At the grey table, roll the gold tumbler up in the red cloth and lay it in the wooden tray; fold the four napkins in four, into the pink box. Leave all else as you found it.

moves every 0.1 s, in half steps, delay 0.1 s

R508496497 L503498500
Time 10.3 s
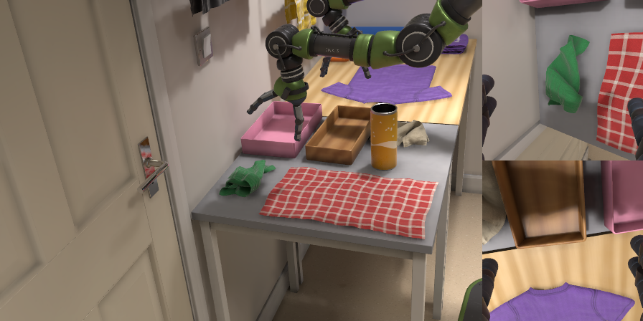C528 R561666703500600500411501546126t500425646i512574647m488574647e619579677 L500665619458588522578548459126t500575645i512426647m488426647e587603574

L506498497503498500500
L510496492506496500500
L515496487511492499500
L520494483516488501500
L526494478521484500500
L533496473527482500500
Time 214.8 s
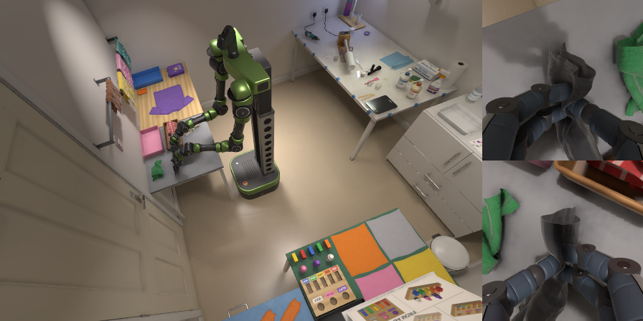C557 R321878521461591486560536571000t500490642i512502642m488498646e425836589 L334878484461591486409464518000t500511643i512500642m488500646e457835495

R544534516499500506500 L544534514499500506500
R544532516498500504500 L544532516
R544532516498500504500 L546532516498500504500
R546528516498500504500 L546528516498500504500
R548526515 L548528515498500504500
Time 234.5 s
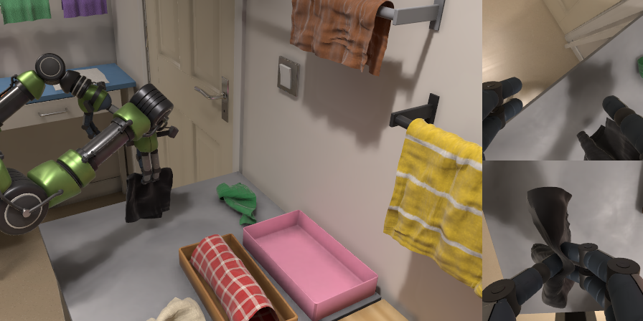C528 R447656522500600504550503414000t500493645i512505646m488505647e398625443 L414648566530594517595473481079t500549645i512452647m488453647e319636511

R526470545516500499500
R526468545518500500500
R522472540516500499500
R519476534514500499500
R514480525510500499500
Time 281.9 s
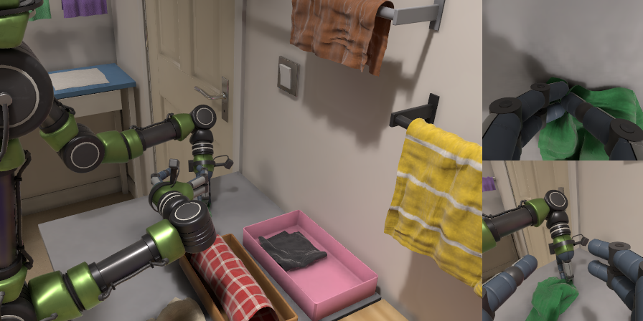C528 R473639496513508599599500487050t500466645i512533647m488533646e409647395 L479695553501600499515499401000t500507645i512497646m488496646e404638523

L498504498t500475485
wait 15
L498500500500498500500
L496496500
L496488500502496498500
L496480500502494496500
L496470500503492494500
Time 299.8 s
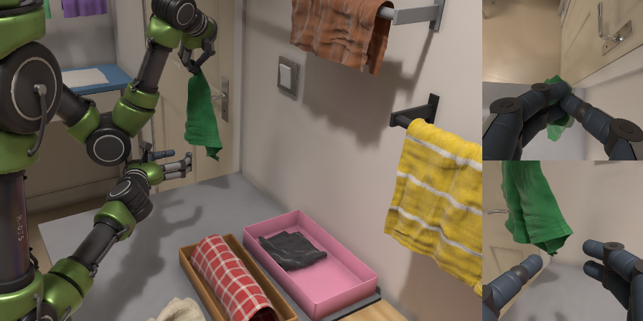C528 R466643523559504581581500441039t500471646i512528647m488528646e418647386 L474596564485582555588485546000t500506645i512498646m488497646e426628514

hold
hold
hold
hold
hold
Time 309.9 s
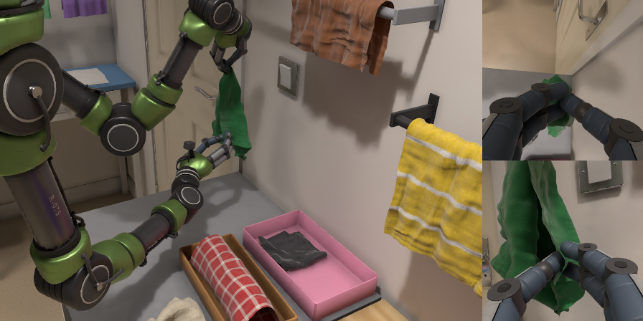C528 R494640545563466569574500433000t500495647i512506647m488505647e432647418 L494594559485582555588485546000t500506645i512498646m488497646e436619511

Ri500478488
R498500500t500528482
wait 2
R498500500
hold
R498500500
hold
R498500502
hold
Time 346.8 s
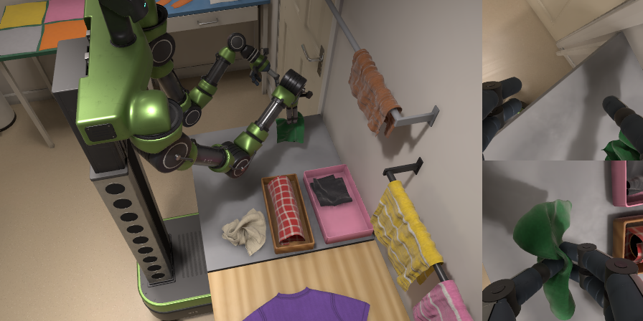C553 R539800529508599487511486402000t500493645i512505647m488506647e481779463 L518800584530595506582477448080t500549645i512452647m488451647e432798542

hold
hold
hold
hold
hold
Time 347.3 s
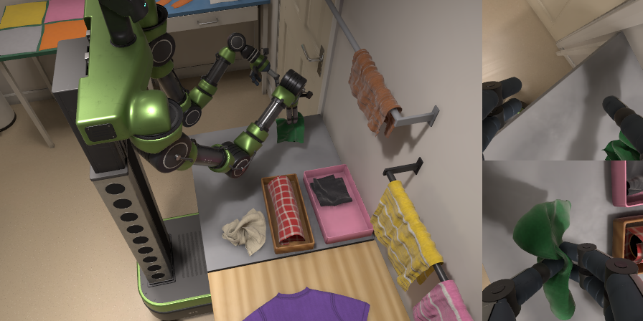C553 R539800529508599487511486402000t500493645i512505647m488506647e481779463 L518800584530595506582477448080t500549645i512452647m488451647e432798542

hold
hold
L499498496
R504498493500498498500 L502498493498500500500
R511496487499496496500 L505498488496500501500
R521496478496496493500 L510498481494500501500
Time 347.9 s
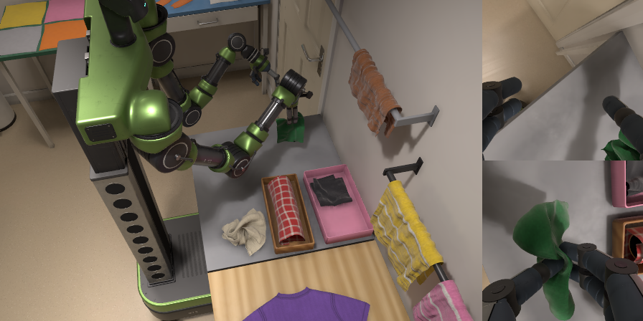C553 R540800529508599487512486402000t500493645i512505647m488506647e481779463 L518800584530595505582477449080t500549645i512452647m488451647e432798542

R528494472493494489500 L514498476492498502500
R536494464493494487500 L521496468489496505500
R543494456490492486500 L526496463487496505500
R545494451490492484500 L527496460486496503500
R545494449488492485500 L527498458486496503500
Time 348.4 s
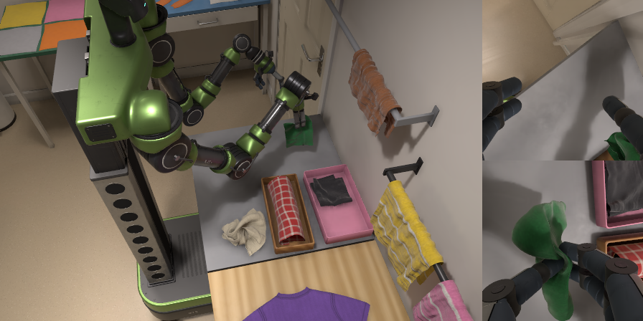C553 R548800522517597482515480403000t500493645i512505647m488506647e483779462 L523800578527596498584475452080t500549645i512452647m488451647e435797543

R544494446488492485500 L525498459486496503500
R542496444488492486500 L525498459486498503500
R539498441489494488500 L527498458486498503500
R534498440488496493500 L527498458486498501500
R531498436486498495500 L527498458488498501500
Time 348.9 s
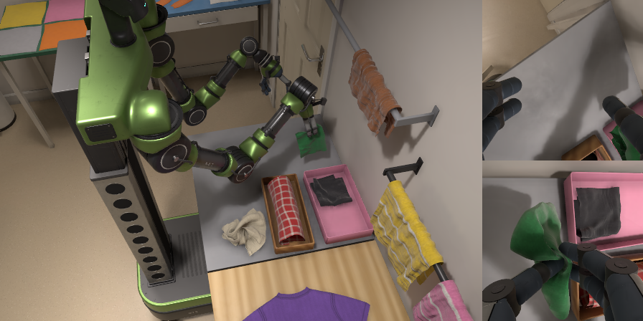C553 R558799510528593475518470406000t500493645i512505647m488506647e484779459 L529800569525596489586473457080t500549645i512452647m488451647e438797543

R527498435487498497500 L524498457490500501500
R525500434487498497500 L524498457490500501500
R523500434487500497500 L524498457490500501500
R520500433487500497500 L524500457490500501500
R520500433489500497500 L524500457492502500500
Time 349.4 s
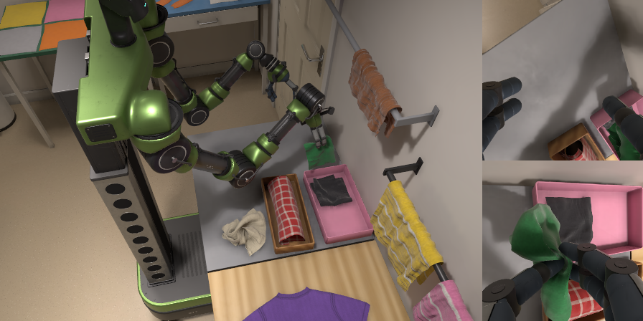C553 R564799496531589467518460410000t500493645i512505647m488506647e486780455 L535800560524595481587470460080t500549645i512452647m488451647e441796542

R520500431489500497500 L522502457492502500500
R518502432489500497500 L522502457492500500500
R515502430487500499500 L522502457490500501500
R516502432487500499500 L524502457490500501500
R516502432489500499500 L524504457491500498500
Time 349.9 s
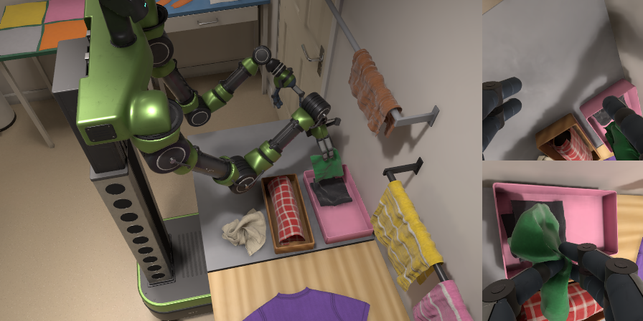C553 R569799481533585459517452414000t500493645i512505647m488506647e487782450 L541800551523594474586468461080t500549645i512452647m488451647e443796541

R516502432489500497500 L524506457491500498500
R515502430489500497500 L522504457491500498500
R516502432489502497500 L522504457492500500500
R516502432489502497500 L520506458492500500500
R516502432489502499500 L522506457494500500500
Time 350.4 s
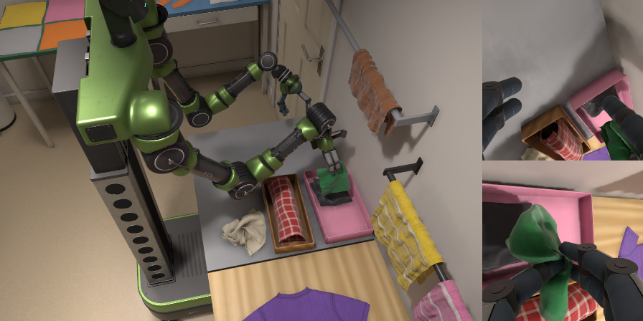C553 R573800466534581452516445418000t500493645i512505647m488506647e487783445 L546802541523592468586465463080t500549645i512452647m488451647e445795539

R516502432487502499500 L522508457493500498500
R516502432487502499500 L522506457493500498500
R516504432487502499500 L520508458493500498500
R516504432489502499500 L520508458494500500500
R514504433489502499500 L520508458494500500500
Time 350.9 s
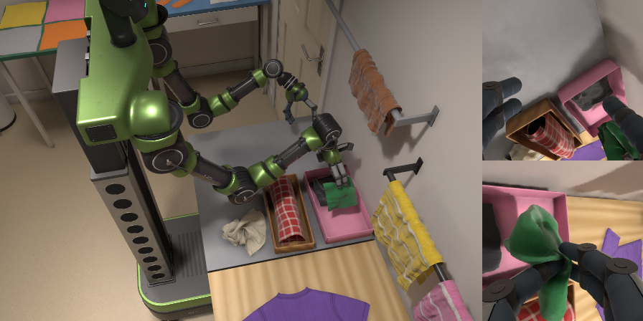C553 R577801451534576444514437423000t500493645i512505647m488506647e487784440 L552804532524590463586463465080t500549645i512452647m488451647e446795538

R514506433490502501500 L520508458493500498500
R514506433488502501500 L520510458
R514506433488502501500 L518510458495500497500
R511504439490502501500 L517508461
R510504448492502500500 L513506468496500499500
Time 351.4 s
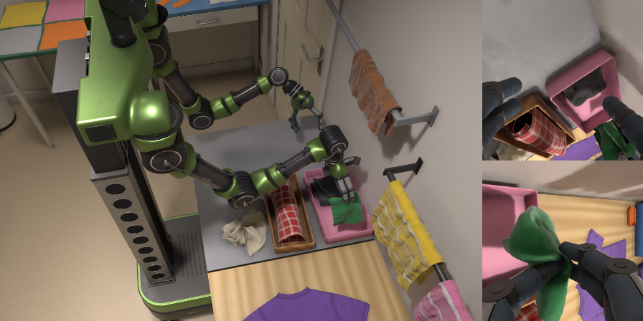C553 R581802436533571438514431429000t500493645i512505647m488506647e488785436 L557806523525588460586461467080t500549645i512452647m488451647e448795536

R507502461494502500500 L510504475
R505500472494500500500 L506504482498500499500
R502500483 L503502489
R499498494498500500500
R498498499
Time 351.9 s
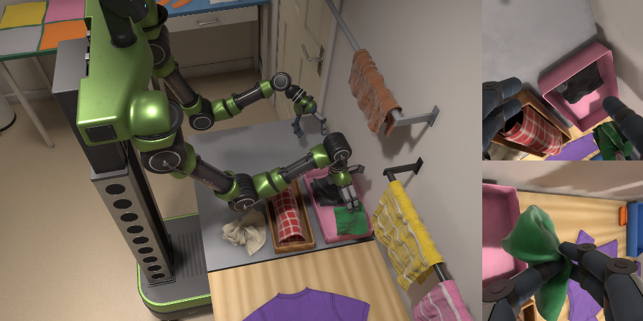C553 R582803429532568435513428432000t500493645i512505647m488506647e489785434 L559807518525587458585459467080t500549645i512452647m488451647e449795534

hold
hold
hold
hold
L498498500
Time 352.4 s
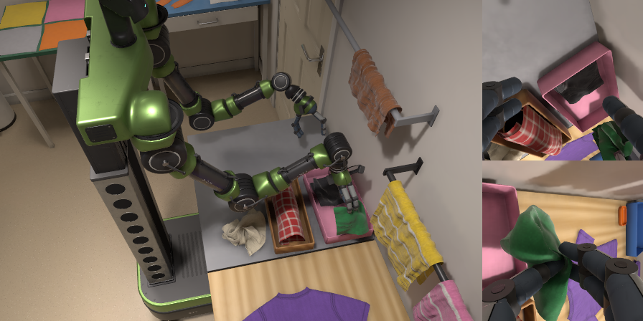C553 R582803429532568434513428432000t500493645i512505647m488506647e489785434 L559807518526587458585459467080t500549645i512452647m488451647e449795534

R498498500 L499498502
hold
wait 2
R497498497500502500500
R498498492498504500500
R499498486496508501500
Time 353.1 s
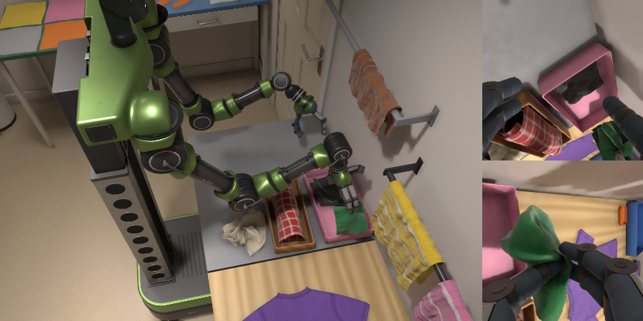C553 R582803428532568434513428432000t500493645i512505647m488506647e489785434 L559807518526587458585459467080t500549645i512452647m488451647e449795535

R501500481494510501500
R502500475492514500500
R503500470490516501500
R502500468490516501500
R502500468490518502500
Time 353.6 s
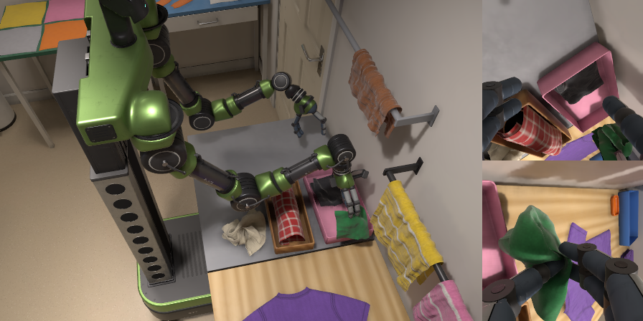C553 R583803423525565428507425435000t500493645i512505647m488506647e491783434 L559807518526587458585459467080t500549645i512452647m488451647e449795535

R504502466490518502500
R504502468490518502500
R503508470492516502500t500526485
R502514477492514502500
R502522483496510501500
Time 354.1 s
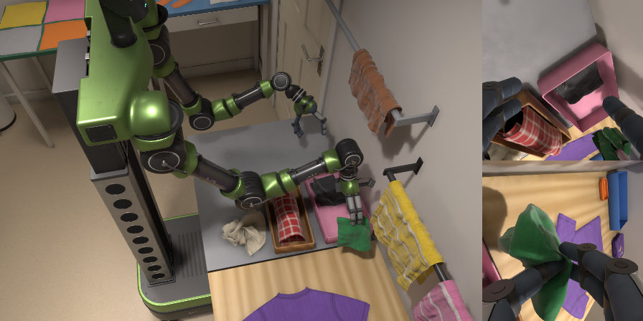C553 R584804416513560421500420440000t500493645i512505647m488506647e495781433 L559807518526587458585459467080t500549645i512452647m488451647e449795535

R502526491500506502500
R501530498
R500532500502502501500
R499532504504500499500
R498530507506500500500
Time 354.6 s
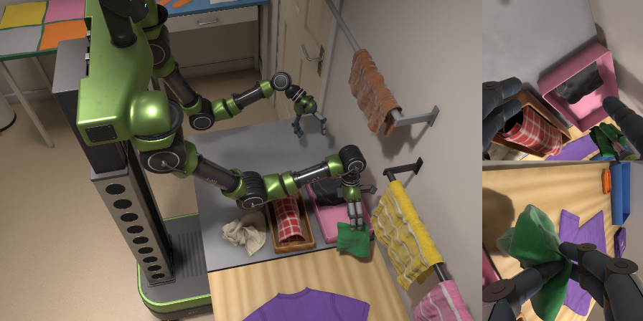C553 R585811415509560420499420440000t500493645i512505647m488506647e496780432 L559807518526587458585459467080t500549645i512452647m488451647e449795535

R496526516506498500500
R495520522506498500500
R495516528506498500500
R495512528508498500500
R493510531508498498500
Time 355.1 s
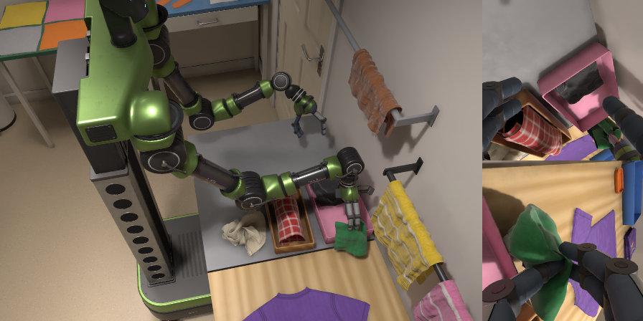C553 R584816419510563423500423436000t500493645i512505647m488506647e495781433 L559807518526587458585459467080t500549645i512452647m488451647e449795535

R493508531508498498500
R493506529506498499500
R494504524506498500500
R495502520
R497500513504498499500
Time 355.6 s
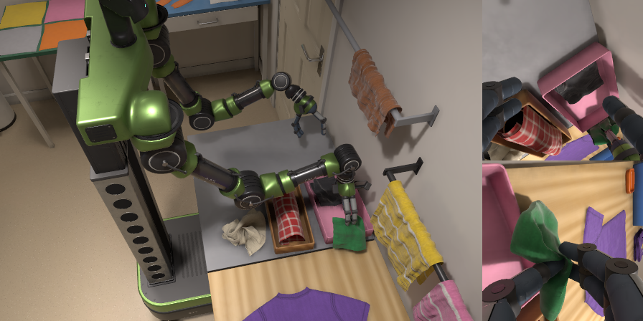C553 R583818425511567427501426432000t500493645i512505647m488506647e494781434 L559807518526587458585459467080t500549645i512452647m488451647e449795535

R498498507502498500500
hold
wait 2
R497500503
R498502507502500500500
R497506511504498499500
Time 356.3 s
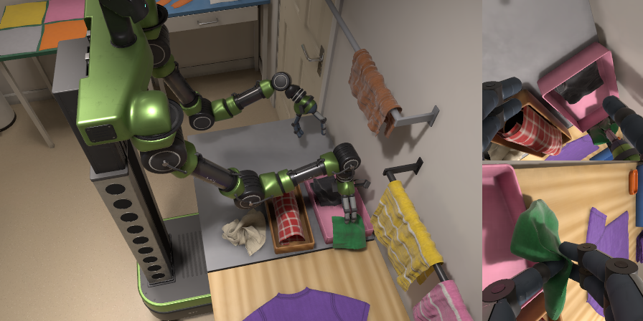C553 R583818427512568428501427431000t500493645i512505647m488506647e494781435 L559807518526587458585459467080t500549645i512452647m488451647e449795535

R496506516504496501500
R495510520506496500500
R496510524506496500500
R494514526508496500500
R494514526508494500500
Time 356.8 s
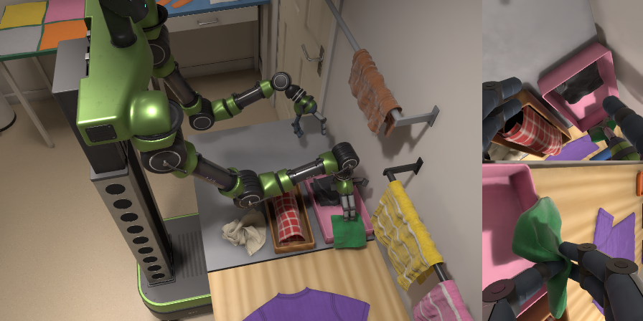C553 R583820430513571431503430429000t500493645i512505647m488506647e493782435 L559807518526587458585459467080t500549645i512452647m488451647e449795535

R496516526508494500500
R496514526508494500500
R496516526508496500500
R496516524508496500500
R496518524508496500500
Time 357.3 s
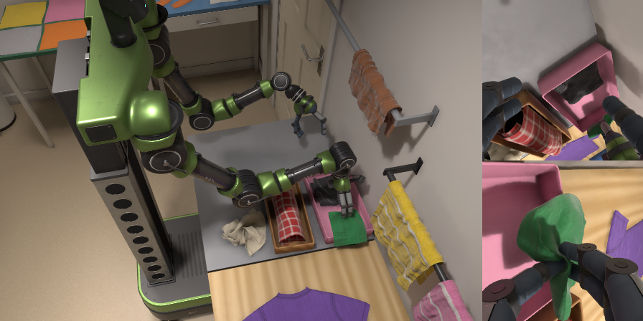C553 R582824436516575436506434425000t500493645i512505647m488506647e492782436 L559807518526587458585459467080t500549645i512452647m488451647e449795535

R495518522508494500500
R495518522509494502500
R497520521509496502500
R497520521508496500500
R497522521508496500500
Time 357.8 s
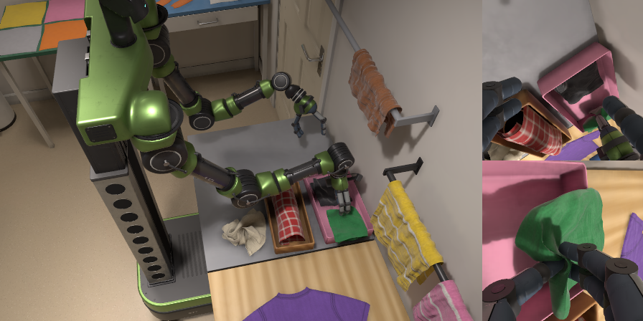C553 R582829442517579441510439421000t500493645i512505647m488506647e491783436 L559807518526587458585459467080t500549645i512452647m488451647e449795535

R497522519508496500500
R497522519509496502500
R497520519511496501500
R497518519511496501500
R495518522511496501500
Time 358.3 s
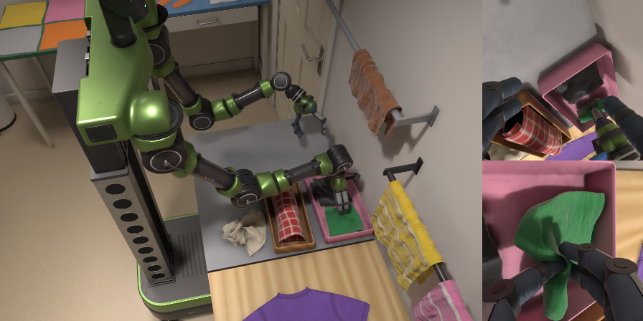C553 R582834446518583447512444418000t500493645i512505647m488506647e491783437 L559807518526587458585459467080t500549645i512452647m488451647e449795535

R495518522508496500500
R494518524508496500500
R493518522509496502500
R495516520511498501500
R496512517509498502500
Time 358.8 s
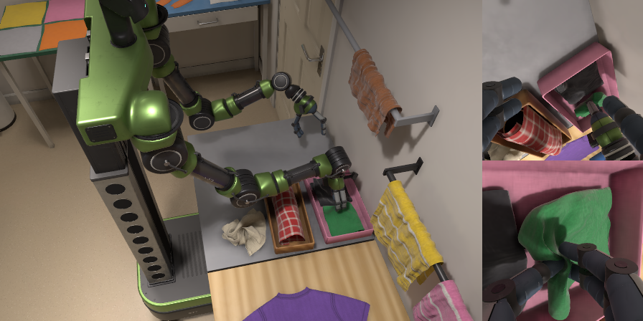C553 R581838452519586453515450415000t500493645i512505647m488506647e490783437 L559807518526587458585459467080t500549645i512452647m488451647e449795535

R495508514506498500500
R496506509504498501500
hold
hold
R498498500
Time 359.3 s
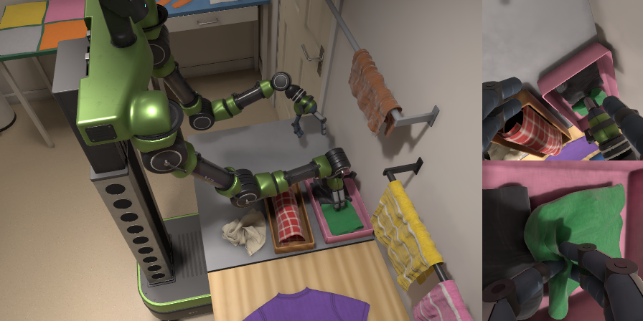C553 R580841455519588457517454413000t500493645i512505647m488506647e490783437 L559807518526587458585459467080t500549645i512452647m488451647e449795535

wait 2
R498498500502500500500t500522487i500483491m500481490
R499496502504500499500t500505496i500499497m500498496
R497496503506500500500t500484500i500517500m500516499
R497494505506500500500t500477501i500521500m500520499
R497492505509500502500t500474502i500525501m500524501
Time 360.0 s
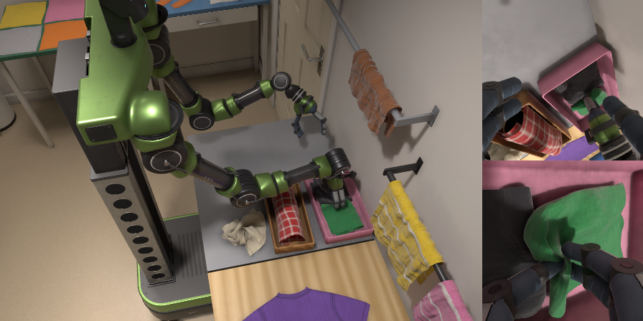C553 R580841455518590460517457412006t500488644i512511646m488511646e490783437 L559807518526587458585459467080t500549645i512452647m488451647e449795535

R497492505509500502500t500486501i500514501m500514501
R497492505509500502500t500495500i500506500
R497494505508500500500m500501500
R497494505508500500500
R497494505509500502500
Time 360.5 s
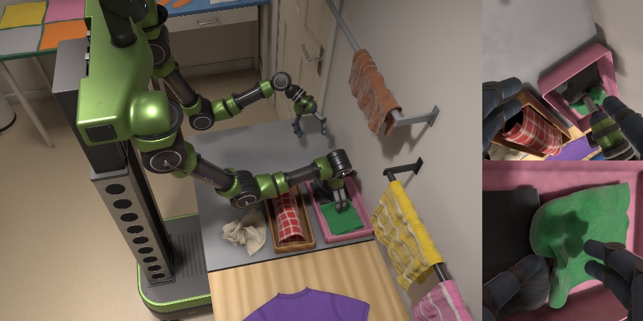C553 R580839457518592465517463409042t500469646i512529647m488529647e490784436 L559807518526587458585459467080t500549645i512452647m488451647e449795535

R497492505509500502500
R497492505509500502500
R497494505506500500500
R497496503504500501500
hold
